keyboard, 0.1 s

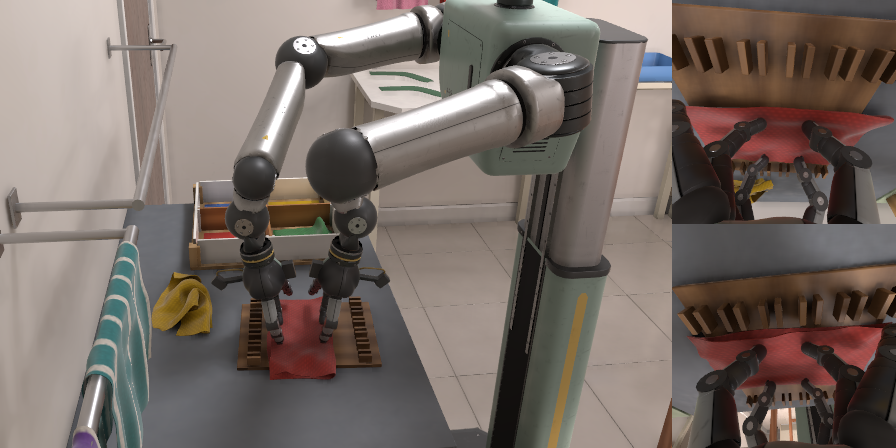R -88 771 1126, 22 97 2, -6 0 100, 39, tips 0 -29 145, 23 102 129, 0 28 146, -23 102 130. L -1 770 1133, -22 98 -2, 6 0 -100, 40, tips 0 30 145, 23 -103 129, 0 -28 146, -23 -101 130. Base. Camera 800, 1 44 90, 100 -3 0

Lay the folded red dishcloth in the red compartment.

R> f1 s1 x1 L> f1 x1
